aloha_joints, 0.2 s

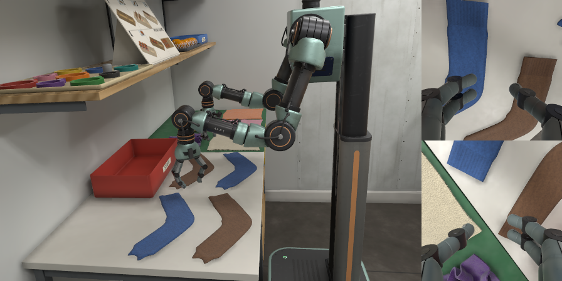R joints 17 -4 90 -4 -107 -60, 504 -215 101, 0 0 -100, 50 87 0, 45, tips 0 -33 146, 12 29 147, -12 29 147. L joints 13 12 94 13 -108 33, 484 307 107, 0 0 -100, -85 -53 0, 44, tips 0 33 145, 12 -29 147, -12 -29 147. Torso joints 802. Base. Camera 188 1375 630, 18 -93 -32, -98 -17 -7
[0.235, 0.217, 1.649, 0.226, -1.880, 0.579, 0.35, 0.000, 0.033, 0.145, 0.012, -0.029, 0.147, -0.012, -0.029, 0.147, 0.294, -0.065, 1.571, -0.066, -1.864, -1.048, 0.36, 0.000, -0.033, 0.146, 0.012, 0.029, 0.147, -0.012, 0.029, 0.147, 0.802, 0.000, 0.000, 0.000]

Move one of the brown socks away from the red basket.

[0.280, 0.117, 1.576, 0.122, -1.855, 0.405, 0.35, 0.000, 0.031, 0.146, 0.012, -0.030, 0.147, -0.012, -0.030, 0.147, 0.326, -0.069, 1.509, -0.067, -1.828, -0.965, 0.31, 0.000, -0.031, 0.146, 0.012, 0.030, 0.147, -0.012, 0.030, 0.147, 0.802, 0.000, 0.000, 0.000]
